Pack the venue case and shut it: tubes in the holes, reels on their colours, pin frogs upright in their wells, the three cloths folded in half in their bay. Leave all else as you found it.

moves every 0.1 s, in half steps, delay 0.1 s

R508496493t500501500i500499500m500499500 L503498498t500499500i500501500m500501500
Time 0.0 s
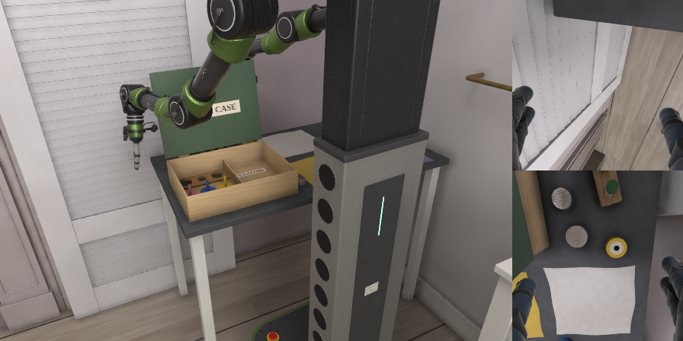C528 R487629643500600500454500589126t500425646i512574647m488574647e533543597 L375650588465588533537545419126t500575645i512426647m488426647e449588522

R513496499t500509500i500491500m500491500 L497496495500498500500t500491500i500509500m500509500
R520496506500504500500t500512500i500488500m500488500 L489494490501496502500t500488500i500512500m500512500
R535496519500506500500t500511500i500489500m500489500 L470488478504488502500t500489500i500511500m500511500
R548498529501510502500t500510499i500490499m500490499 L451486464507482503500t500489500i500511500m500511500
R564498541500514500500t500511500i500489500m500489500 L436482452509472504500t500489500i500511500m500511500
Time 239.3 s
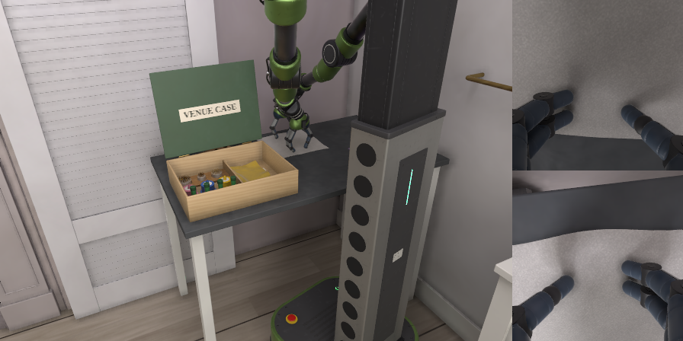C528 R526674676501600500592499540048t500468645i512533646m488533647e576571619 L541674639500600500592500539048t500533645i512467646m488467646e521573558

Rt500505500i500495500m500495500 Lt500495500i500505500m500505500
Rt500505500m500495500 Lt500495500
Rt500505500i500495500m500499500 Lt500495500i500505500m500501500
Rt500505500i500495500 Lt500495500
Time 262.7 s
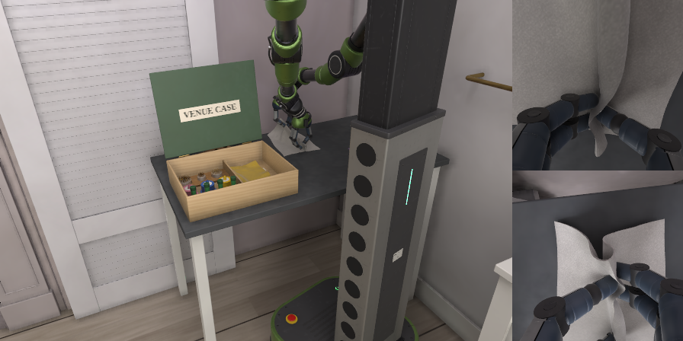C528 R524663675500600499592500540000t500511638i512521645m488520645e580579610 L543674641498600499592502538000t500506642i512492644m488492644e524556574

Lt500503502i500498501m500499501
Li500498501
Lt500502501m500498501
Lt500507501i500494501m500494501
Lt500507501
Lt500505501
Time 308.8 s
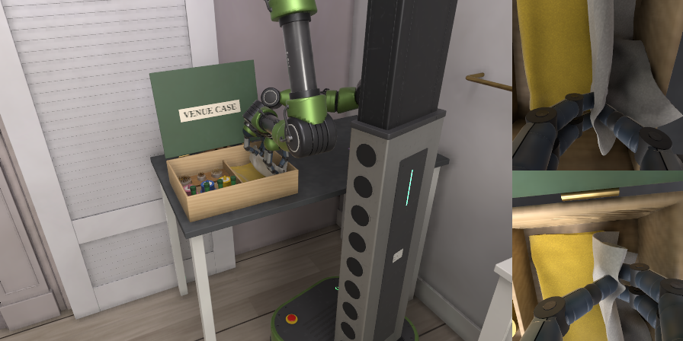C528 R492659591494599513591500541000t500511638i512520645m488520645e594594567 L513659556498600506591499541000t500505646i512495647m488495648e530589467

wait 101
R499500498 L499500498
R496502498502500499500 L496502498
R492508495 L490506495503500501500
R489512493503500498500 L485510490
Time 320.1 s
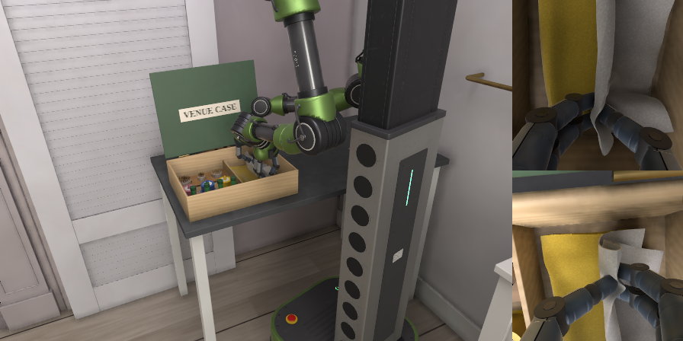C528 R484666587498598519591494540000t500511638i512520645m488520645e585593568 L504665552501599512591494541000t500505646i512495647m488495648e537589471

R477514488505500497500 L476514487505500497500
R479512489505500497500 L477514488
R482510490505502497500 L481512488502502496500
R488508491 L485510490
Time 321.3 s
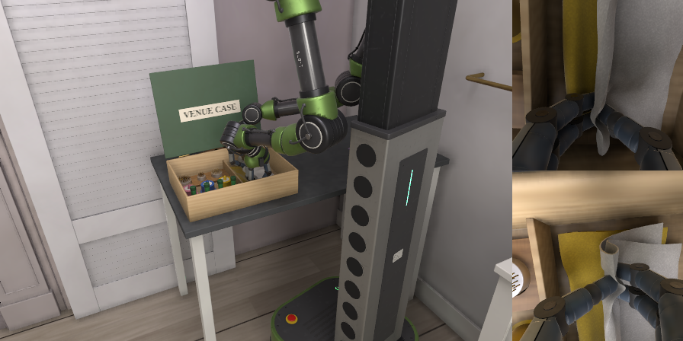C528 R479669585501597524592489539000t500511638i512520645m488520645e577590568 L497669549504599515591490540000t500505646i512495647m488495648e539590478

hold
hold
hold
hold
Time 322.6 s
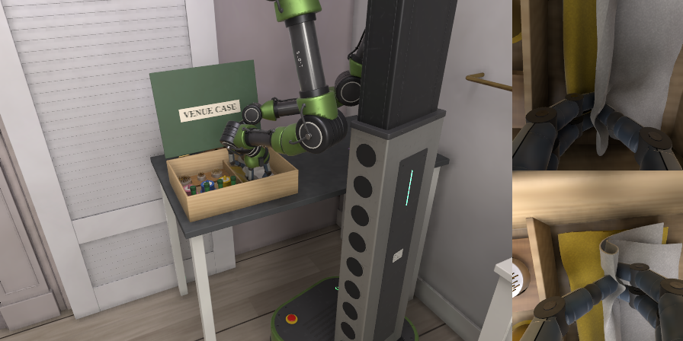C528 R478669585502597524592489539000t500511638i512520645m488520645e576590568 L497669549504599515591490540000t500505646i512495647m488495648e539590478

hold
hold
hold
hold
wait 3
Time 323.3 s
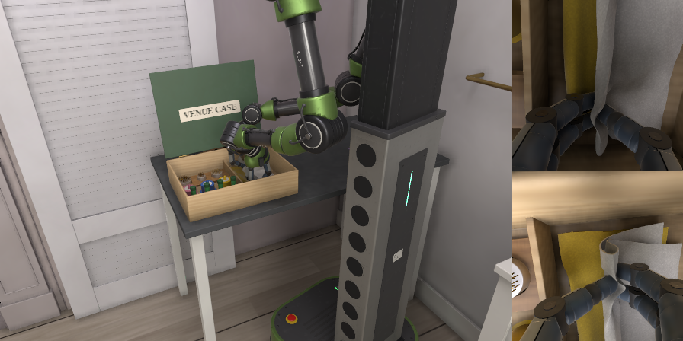C528 R478669585502597524592489539000t500511638i512520645m488520645e576590568 L497669549504599515591490540000t500505646i512495647m488495648e539590478

hold
hold
hold
hold
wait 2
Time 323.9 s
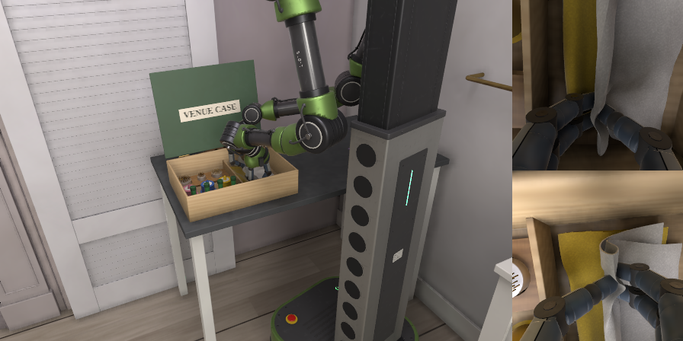C528 R478669585502597524592489539000t500511638i512520645m488520645e576590568 L497669549504599515591490540000t500505646i512495647m488495648e539590478

hold
hold
hold
hold
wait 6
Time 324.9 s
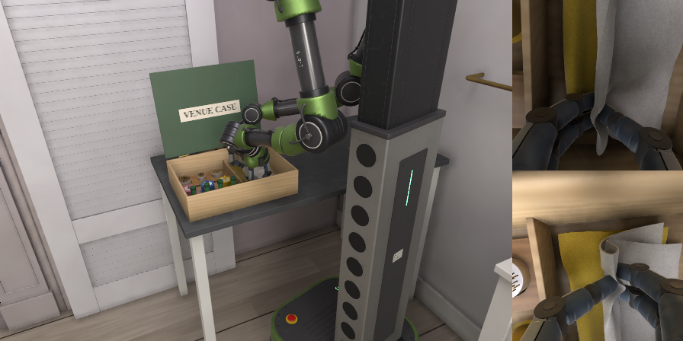C528 R478669585502597524592489539000t500511638i512520645m488520645e576590568 L497669549504599515591490540000t500505646i512495647m488495648e539590478

hold
hold
hold
hold
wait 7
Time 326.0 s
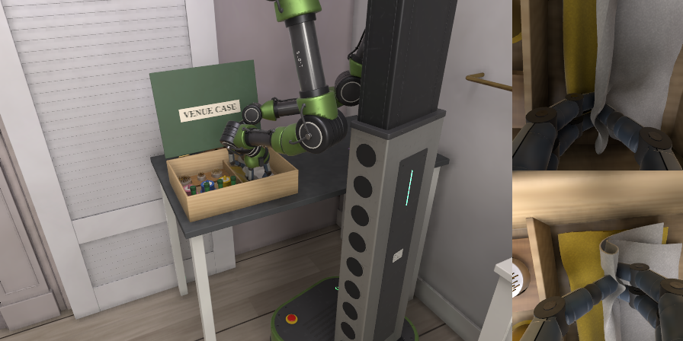C528 R478669585502597524592489539000t500511638i512520645m488520645e576590568 L497669549504599515591490540000t500505646i512495647m488495648e539590478

hold
hold
hold
hold
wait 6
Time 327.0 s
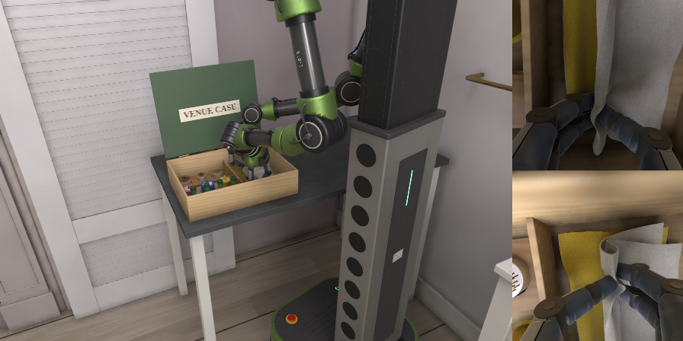C528 R478669585502597524592489539000t500511638i512520645m488520645e576590568 L497669549504599515591490540000t500505646i512495647m488495648e539590478

hold
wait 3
R503498501499500503500t500511492i500482494m500482494 L502498499499500503500t500472482i500522488m500523487
R503498501497498507500t500497500i500487497m500487497 L504498500499498505500t500487491i500510494m500510493
R504498500495498510500t500480507i500493501m500493501 L504498500496498509500t500505498i500495499m500495498
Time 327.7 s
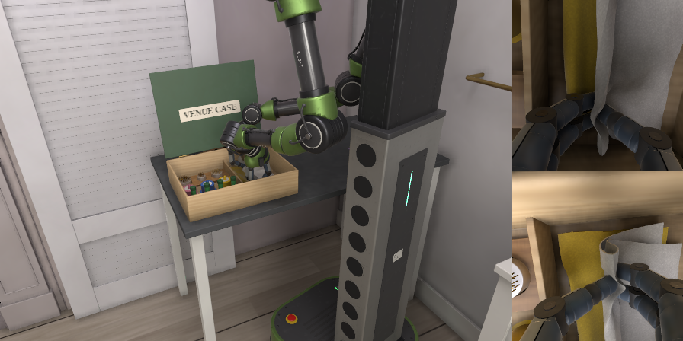C528 R478669585501597523592489539000t500511638i512520645m488519645e577590568 L497669549504599515591490540000t500505646i512495647m488495648e539590478

R505498501494496513500t500477507i500495502m500496501 L507498500494498513500t500511500i500490500m500490499
R505498501493496516500t500474507m500498501 L507498500493498516500t500512501i500489501m500489500
R505498501493496516500t500486503 L508498502493498516500i500492501m500492501
R505498501494498513500t500495501 L505498501495498515500t500503500i500498500m500497500
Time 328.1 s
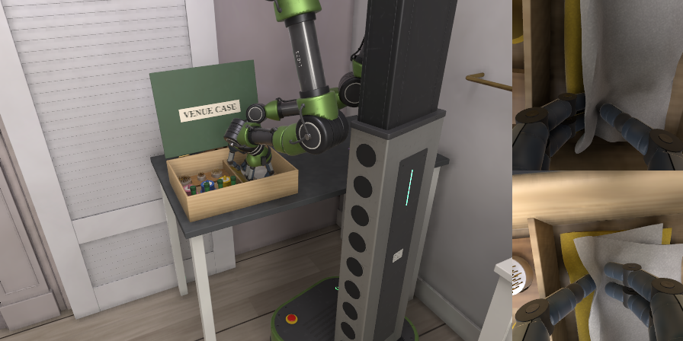C528 R479669585494598520591497541009t500488645i512515647m488514646e580591568 L498669550497599511591498541009t500513645i512487646m488487646e539590475

R504496500496498509500
R504498500497498507500 L503498501499500505500t500499500m500501500
R502498499t500501500 L503498501499500503500
R500500500499500503500 L502498499498500504500
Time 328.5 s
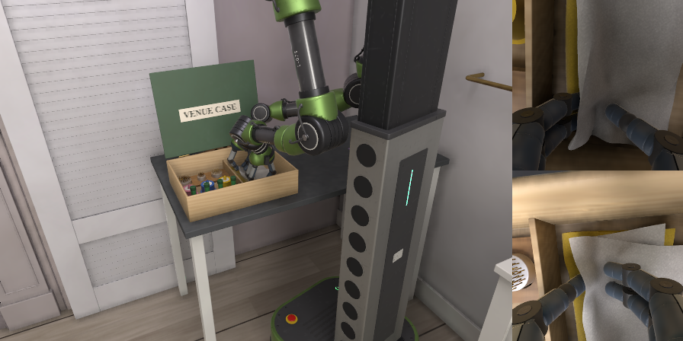C528 R479669585488598517591504542014t500483646i512515647m488515647e584592568 L498669550491599509591505542015t500516645i512485646m488484646e538589472

R501500497499500505500 L499500498499498505500
R501500497496498509500 L498500497496498509500
R501498497497496514500 L495500496494498513500
R499498498494496518500 L495498496491498517500
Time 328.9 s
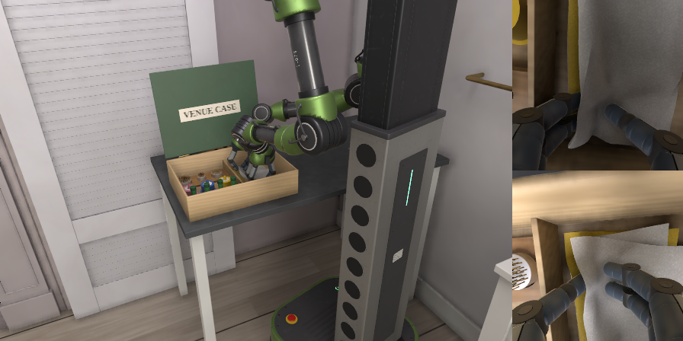C528 R479669585485597516590507542014t500484646i512515647m488515647e585593568 L497669550488599508590508542014t500516645i512485646m488485647e538589471

R499498498494496520500 L492498495491498520500
R496498498493496523500 L491498493490498522500
R495496496493494523500 L491496493491498524500
R495498496493494523500 L491496493492496521500
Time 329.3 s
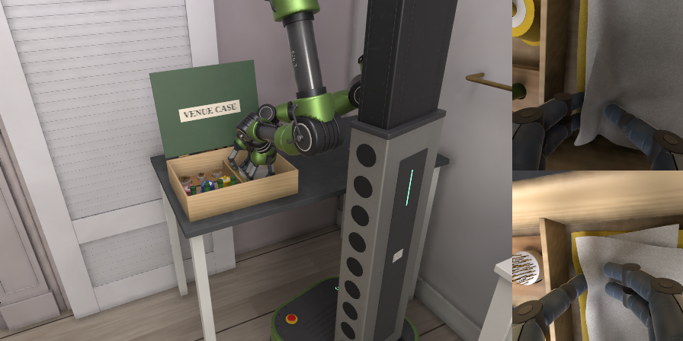C528 R478669585474596512588519544014t500484646i512515647m488515647e589593568 L496669549477597502588520543014t500516645i512485646m488485647e535589468

R495496496494494520500 L492496495494496520500
R495496496494496518500 L493498497494498518500
R495496496495496515500 L496498498495498515500
R498498497497498511500 L498498497497500511500
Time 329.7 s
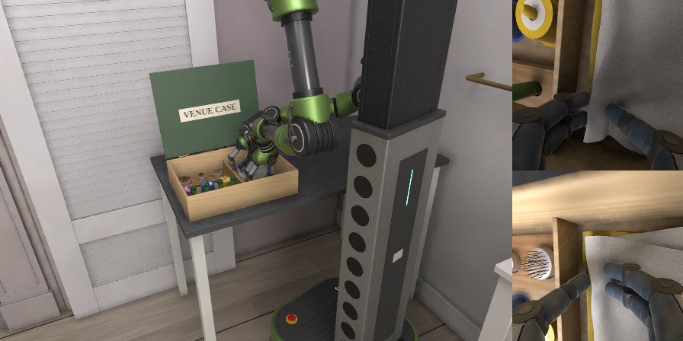C528 R476668584462592507583531546014t500484646i512515647m488515647e591594568 L494668548465594498584532543014t500516645i512485646m488485647e532588465

R499500498498498508500
R502500499 L499498498500500504500
hold
L502498499
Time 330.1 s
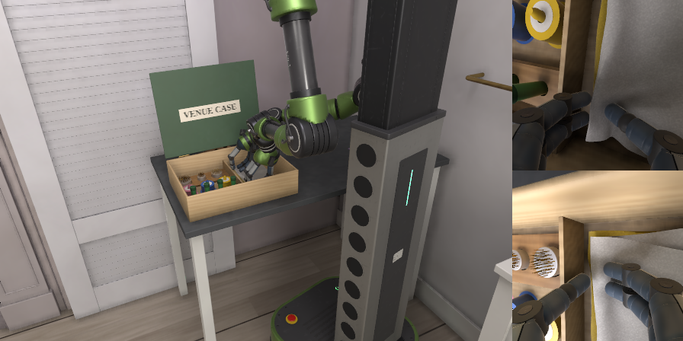C528 R476668584457590506581536547014t500484646i512515647m488515647e592594568 L493668548461592496582537543014t500516645i512485646m488485647e531588464

hold
hold
R502494499501500497500 L502496499501500497500
R502492499500502496500 L503492498500500496500
R505484497499502491500 L503486498501500490500
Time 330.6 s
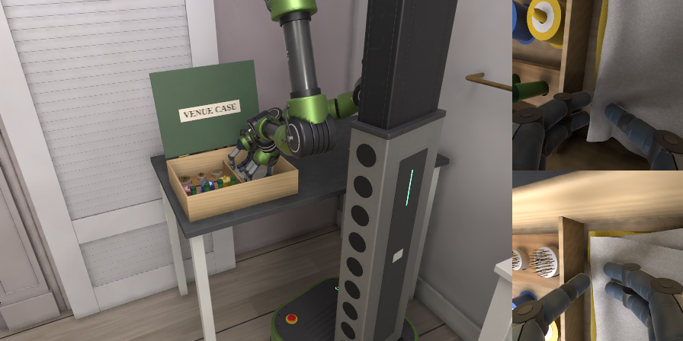C528 R476668584457590506581536547014t500484646i512515647m488515647e592594568 L493668548461592496582537543014t500516645i512485646m488485647e531588464

R507482496501504486500 L505482497502502487500
R511482496500504481500 L508482498503502482500
R517486497500504477500 L512486497504502479500
R522492498499504475500 L518492499504502476500
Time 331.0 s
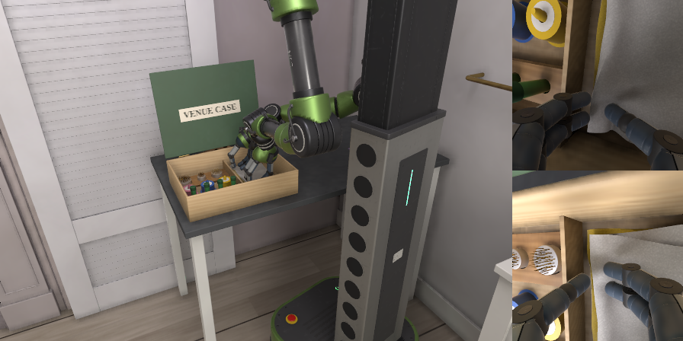C528 R477666583464593506584530545014t500484646i512515647m488515647e592594567 L494665547467594497585531543014t500516645i512485646m488485647e533588465

R529496501501504474500 L523498503505502478500
R533502504501504474500 L526504505505502478500
R535504504502504476500 L530506507505502478500
R534510503500504477500 L529510506505502478500
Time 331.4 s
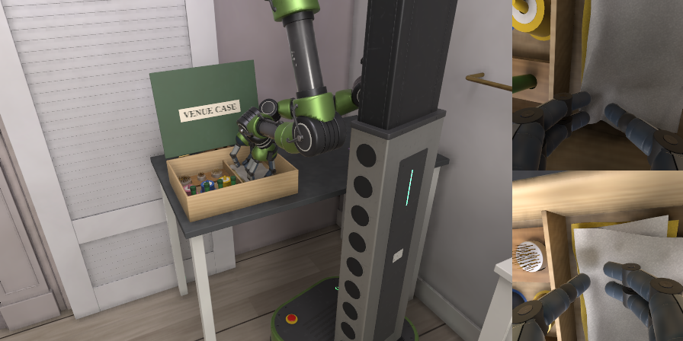C528 R481665583478597507589517543014t500484646i512515647m488515647e591594568 L497665548480598500589518542014t500516645i512485646m488485647e536588467

R530512503501504478500 L525514503505502478500
R523518503501502483500 L517520501504502484500
R516520500503500486500 L512522500503500486500
R512520500501500490500 L507520500502500492500
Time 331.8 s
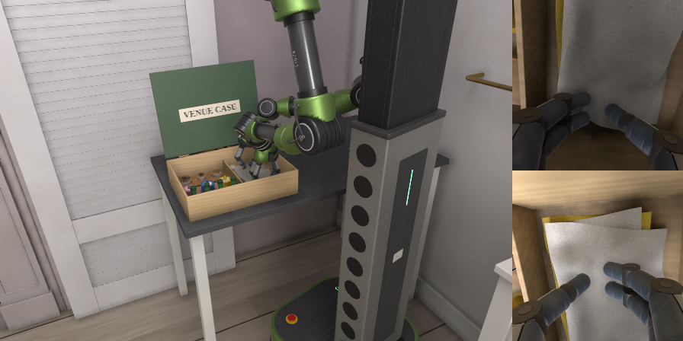C528 R487667584491599507591505541014t500484646i512515647m488515647e590594568 L502667549493600503591505542014t500516645i512485646m488485647e536589470

R509518499502500492500 L505518501501500495500
R504512500 L504512500501500497500
R503508498 L503508498501500497500
R502504499
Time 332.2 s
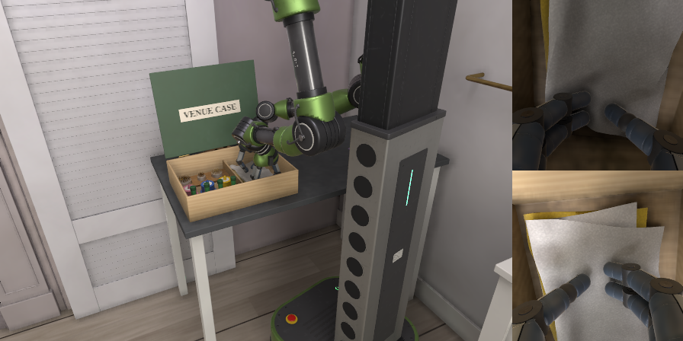C528 R488671584496600508591500541014t500484646i512515647m488515647e588593568 L503671549497600504591501542014t500516645i512485646m488485647e536590472

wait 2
Rm500501500
hold
L503500501
Rt500500499 L503502501
R502502499 L503506501
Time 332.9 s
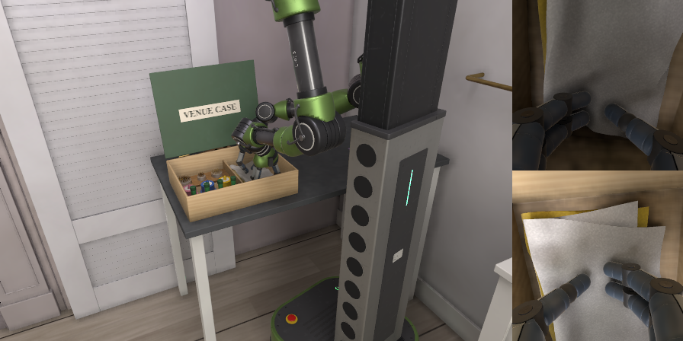C528 R488671584496600508591500541014t500484646i512515647m488515646e588593568 L503671549498600505591500542014t500516645i512485646m488485647e536590472

R500502500
R497502499 L503504501
R494502501 L503504505
R489502502t500500501 L504504507
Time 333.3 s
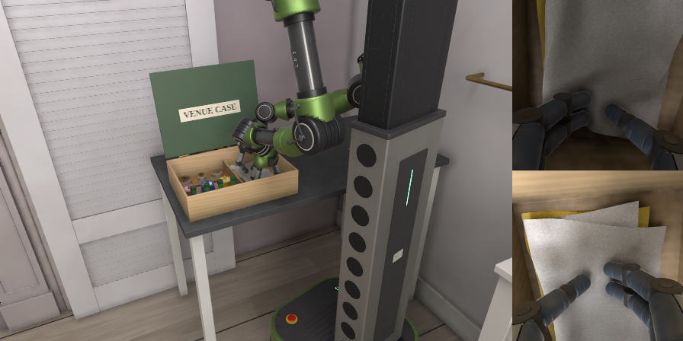C528 R488672584496600508591500541014t500484645i512515647m488515646e587593568 L503671549498600504591500542014t500516645i512485646m488485646e536590472

R488502503 L503504510
R489502502
R491502501 L503502505
L503502505t500501501
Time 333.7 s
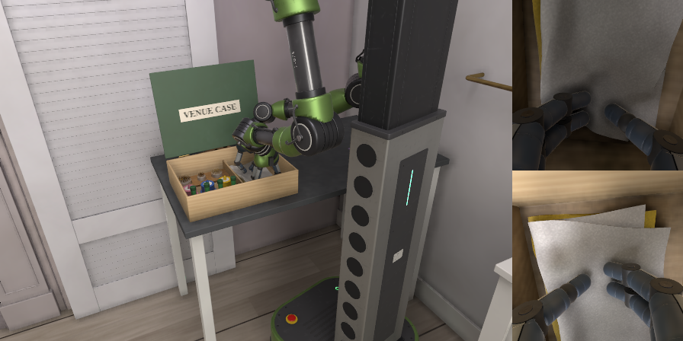C528 R486672584497600508591500541014t500484646i512515647m488516646e585593569 L503671550498600504591500542014t500516645i512485646m488485646e535590472

Rm500498501
Rt500499500 Lm500501501
Rm500497500
hold
hold
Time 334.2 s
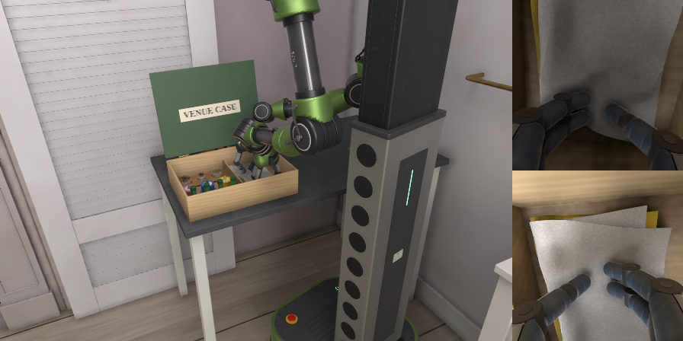C528 R486671584497600508591500541014t500484646i512515647m488516647e585592569 L504671550498600504591500542014t500516646i512485646m488485647e535590472

R498504501
R498506501m500497500 Lt500500499
R497506499
R495506499
R490506499
R487506498
R487506498m500496499
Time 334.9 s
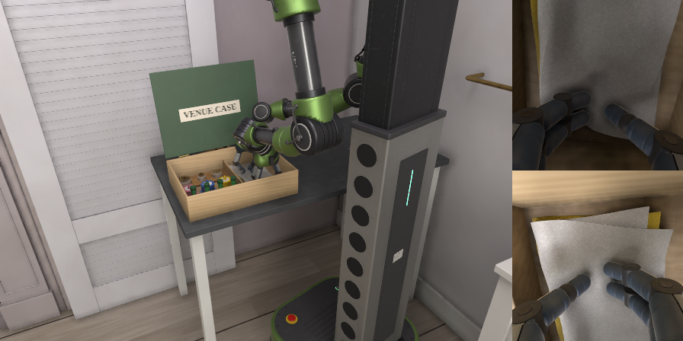C528 R485672584497600508591499541014t500484645i512515647m488516647e584592569 L504671550497600504591500542014t500516645i512485646m488485647e535590473

R489506497
R492506498 Lm500501500
Rm500496500
R496504500
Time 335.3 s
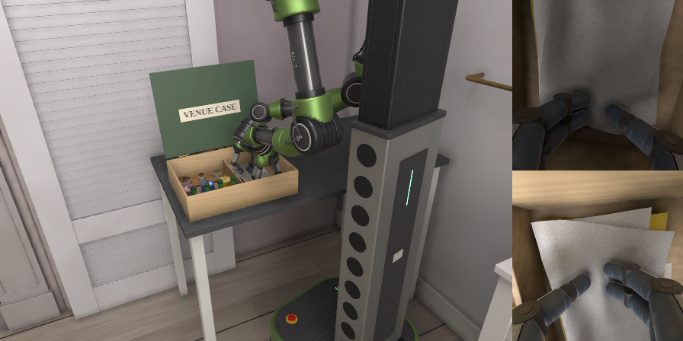C528 R483672584497600508591499541013t500484645i512515647m488515646e582592569 L504671550498600504591500542014t500516645i512485646m488485647e535590473

R497504499
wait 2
R500504500
R504506502
R508506502
R512504504
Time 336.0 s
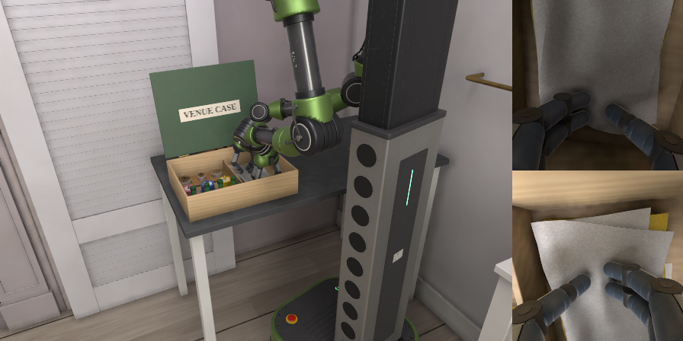C528 R483672584497600508591499541013t500484645i512515647m488514646e582592569 L504671550498600504591500542014t500516645i512485646m488485647e535590473

R514504503
R516504504
R516504504m500502500
R516504504i500501500m500504501
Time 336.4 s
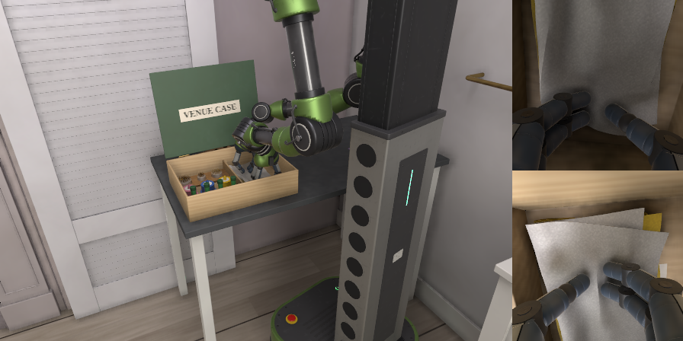C528 R485672584496600508591500541012t500483646i512514647m488510645e584592569 L503671550498600504591500542014t500516645i512485646m488485646e535590472

R514504503m500505502
R511504503m500506502
Rt500501500m500506502
Rm500507502 Lm500499500
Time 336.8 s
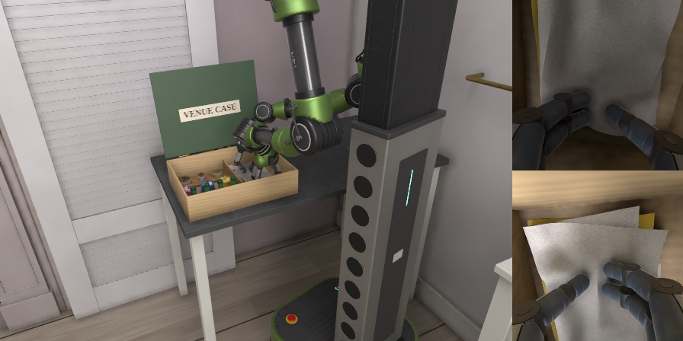C528 R486672585496600508591500541013t500483646i512514647m488511646e585593569 L503671550498600504591500542014t500516645i512485646m488485646e535590472

Rm500507502
Rm500507502
Rt500502500m500507502
Rt500498500i500504500m500512502
R504498500t500491500i500509500m500518502 Lt500497499i500503499m500502500
R504494500t500489499m500519501 Lt500493498i500506498m500505499
R504490500t500490499i500506500m500517501
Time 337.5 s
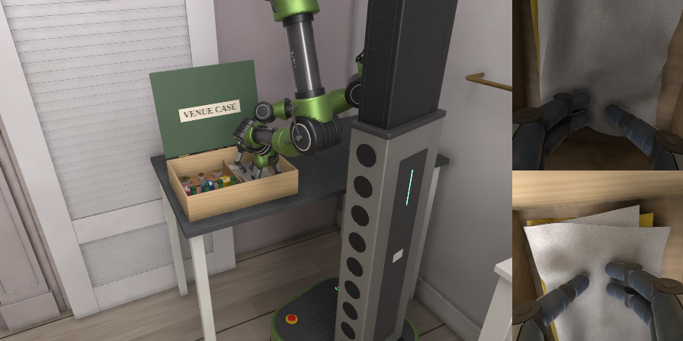C528 R486672585496600508591500541020t500481646i512518647m488518646e586593569 L503671550498600504591500542013t500516645i512485646m488485646e535590473

R503490501t500496500m500511500
R503492501496500498500t500501500m500503500 Lt500499500i500501500
R503498501493500497500t500505499i500495499m500495499 Lt500501501i500499501m500501500
R502502499t500514496i500488497m500485497 Lt500502501
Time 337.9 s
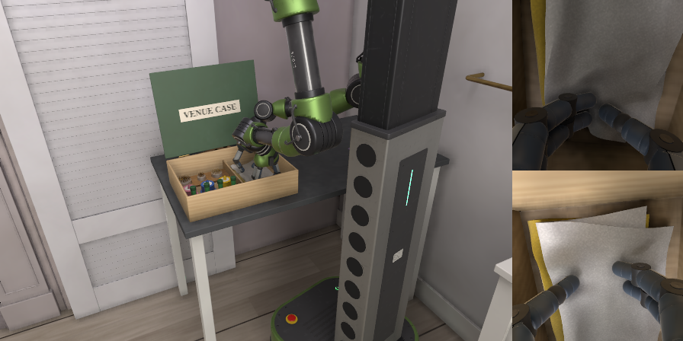C528 R487670585497600508591500541039t500473645i512524647m488534647e586593569 L503672551498600504591500542003t500510643i512490645m488488645e535590473

R502506499t500500501i500501500m500495500 Lt500502501m500500501
R500506500m500496501 Lt500502501i500499501
R500508500t500494502
R502506499
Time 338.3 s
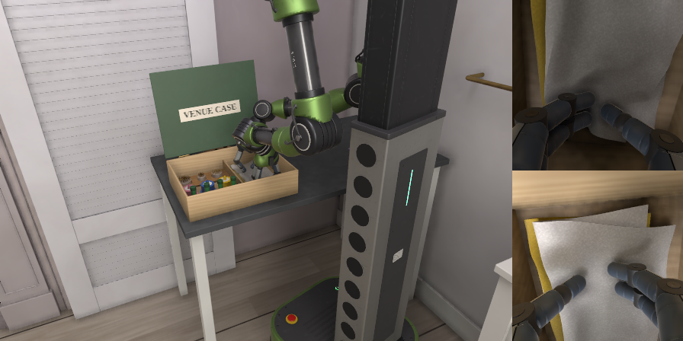C528 R487671585498600505591500541029t500477645i512520646m488526646e585593569 L503672551498600504591500542006t500512644i512489646m488488646e535590473

R502506499
Rm500498500
hold
Rt500499500
Rm500498500
hold
Rt500503500i500496500m500495500 Lt500501500
Rt500504500i500495500
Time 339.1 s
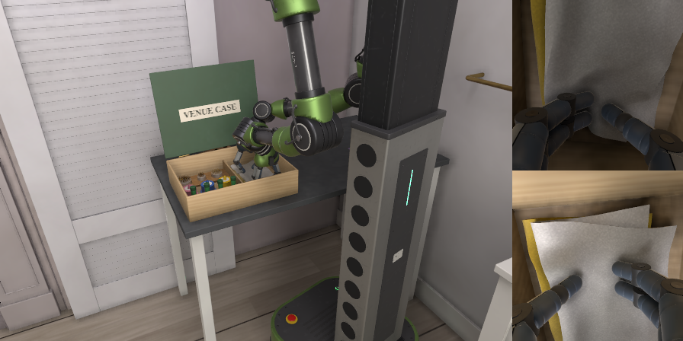C528 R487672585498600505591499541032t500475645i512523646m488525647e584592569 L503671551498600505591500542007t500512645i512488646m488488646e535590473

Rt500504500
Rt500504500i500495500m500500499
Rt500504500i500495500m500501500
Rt500504500i500495500
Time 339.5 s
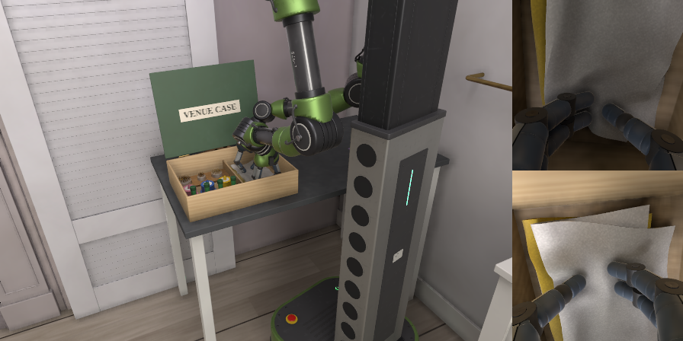C528 R487672585498600505591499541024t500480645i512518647m488525646e584592569 L503671551498600505591500542008t500513645i512488646m488488646e535590473

Rt500505500i500495500
Rt500505500i500495500
Rt500505500i500494499
Rt500505500i500494499
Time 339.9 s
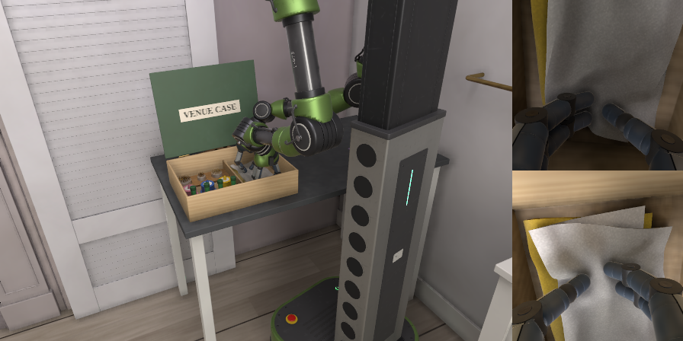C528 R487672585498600505591500541018t500484646i512514647m488525646e584592569 L503671551498600505591500542008t500513645i512488646m488488646e535590473

Rt500505500i500494500
Rt500505500i500494500
Rt500506499i500493499m500501500
Rt500506500i500498499
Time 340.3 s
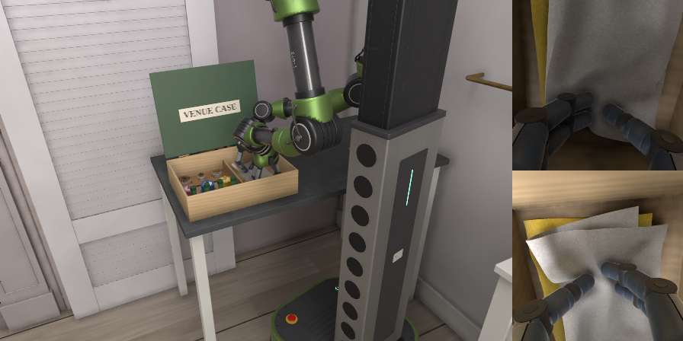C528 R487672585498600506591500541012t500489646i512512648m488525646e585592569 L503671551498600505591500542008t500513645i512488646m488488646e535590473

Rt500506500
Rt500505500
Rt500506499
Rt500511494i500489495m500492498
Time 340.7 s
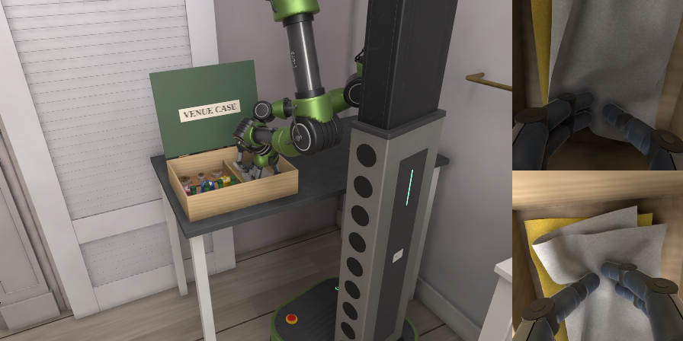C528 R487672585498600506591500541007t500494646i512512647m488525646e585592569 L503671551498600505591500542008t500513645i512488646m488488646e535590473

Rt500521487i500479491m500483495
Rt500526481i500473487m500476492
Rm500482493
Rt500520486m500487495
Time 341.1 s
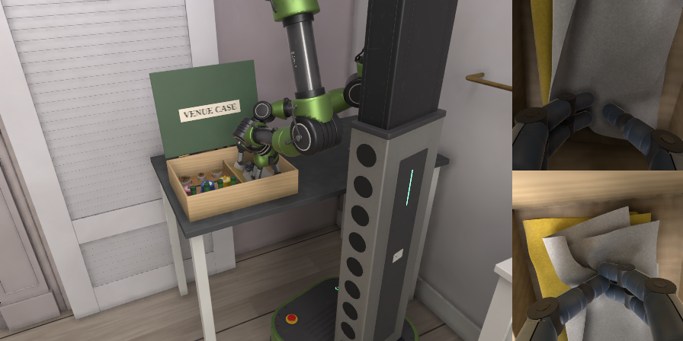C528 R487672585498600506591500541000t500504641i512509646m488511642e585592569 L503671551498600505591500542008t500513645i512488646m488488646e535590473

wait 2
Rt500515489i500478489m500492497
Rt500498498i500493495m500501501
Rt500478504i500510500m500512504
Rt500473505i500517501m500516505
Rt500470505i500521502m500516504
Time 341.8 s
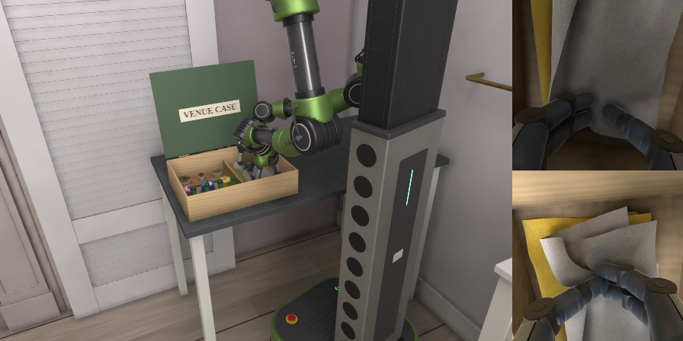C528 R487672585498600506591500541000t500499641i512509645m488512643e585592569 L503671551498600505591500542008t500513645i512488646m488488646e535590473

Rt500480502i500517501m500514503
Rt500486501i500513500m500512502
Rt500491500m500511502
R502504499
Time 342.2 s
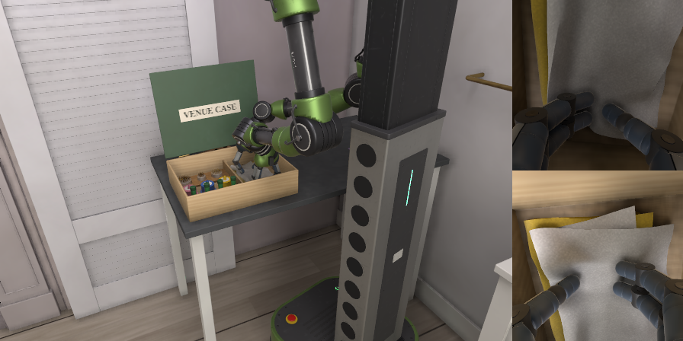C528 R487672585498600505591500541036t500472645i512528646m488523646e584592569 L503671551498600505591500542008t500513645i512488646m488488646e535590473

R501504497t500501500i500499500m500501501
R501504497t500513498i500490499m500492499
Rt500523493i500482496m500484495
Rt500528489i500477494m500478493
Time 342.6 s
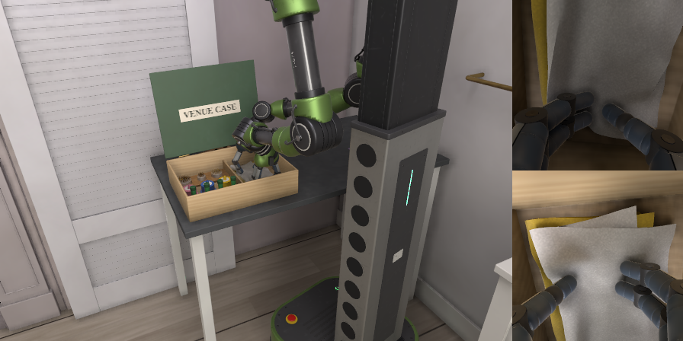C528 R486672585498600505591500541038t500472645i512530646m488525646e584592569 L503671551498600505591500542008t500513645i512488646m488488646e535590473

R499502498t500517493i500485496m500484495
Rt500504501i500495500m500494500
Rt500494506i500502503m500501503
Rt500493506i500504503m500502503
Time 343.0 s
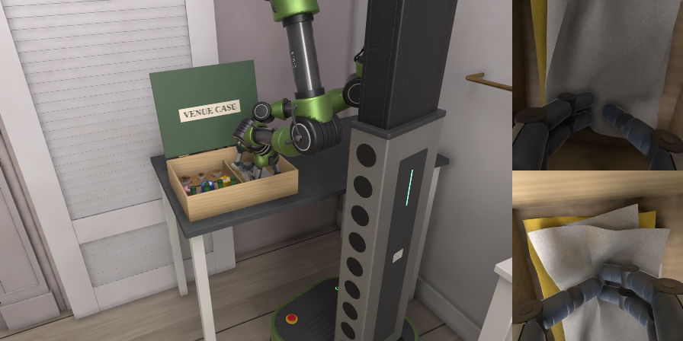C528 R486672585498600505591500541000t500495637i512510642m488507641e584592569 L503671551498600504591500542008t500513645i512488646m488488646e535590473

hold
Rt500497502i500502501m500502502
Rt500497502i500502502m500502502
Rt500497502i500502502m500503502
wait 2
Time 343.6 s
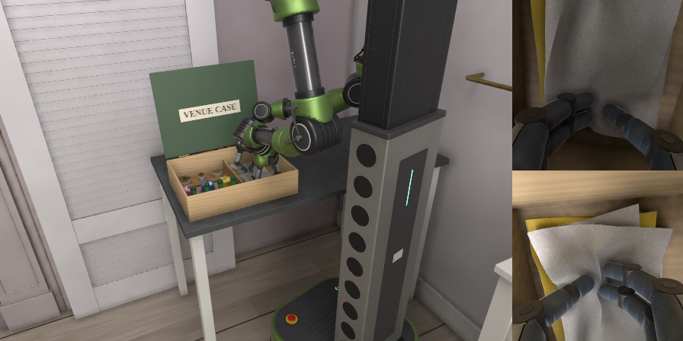C528 R486672585498600505591500541007t500488644i512514646m488509645e584592569 L503671551498600505591500542008t500513645i512488646m488488646e535590473

hold
R503498501t500498501 L503498498
R503492501 L502492496
R503482501 L502482496503500501500
R502476499m500501501 L503474493
R502476499t500495501i500503501m500507501 L503474493
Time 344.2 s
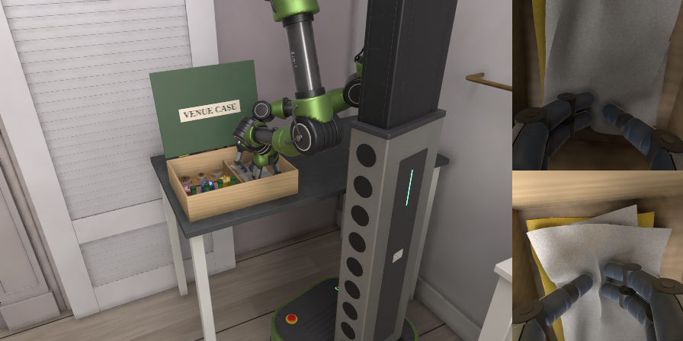C528 R486671585498600505591500541009t500486645i512515646m488510646e584592569 L503670550498600505591500542008t500513645i512488646m488488646e535590472

R502480499t500487501i500511501m500515501 L502478496t500503500i500497500m500497500
Rt500488500i500511500
R502494499
L502498499
